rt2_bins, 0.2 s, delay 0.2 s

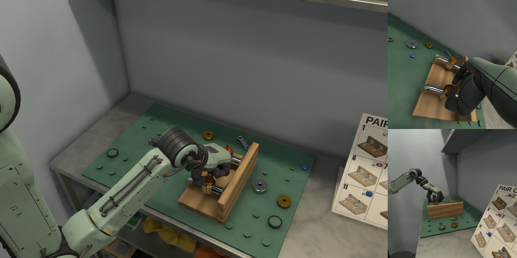R 494 -68 102, 0 0 -100, 100 -8 0, 10, tips 22 36 129, 24 76 130, 8 53 82, -13 51 72. Base. Camera 7 -443 841, 56 49 -66, 64 -77 -3

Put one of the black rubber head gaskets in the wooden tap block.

0 128 128 133 128 128 128 234 128 128 128 128 128 128 128 128 129 128 127 129 128 128 128
